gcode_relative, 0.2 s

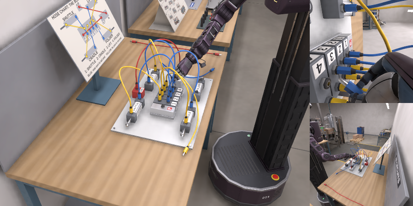R 557 3 975, 72 -16 -68, 34 93 14, 2, tips 14 30 104, 13 51 105, 5 38 52, -9 36 46, -18 35 43. Base. Camera 903 1187 1839, -16 -75 -64, -98 21 -1

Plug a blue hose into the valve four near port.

G91 G1 X4.5 Y-4.9 Z-10.2 A-4.2 B1.5 C-0.1 S0.0
